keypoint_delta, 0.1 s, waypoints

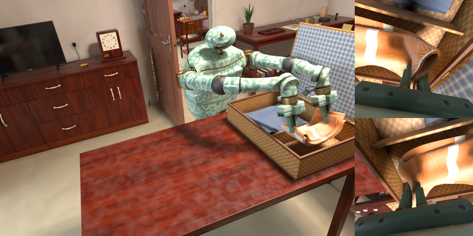R 450 659 917, 12 94 -33, 93 0 36, 10. L 634 666 990, 16 92 -36, 93 -2 36, 13. Base. Camera 1596, -5 51 86, 99 10 0

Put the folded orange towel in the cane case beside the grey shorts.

R496514497513500505504498502 L506513500486503498497501502 B500501500
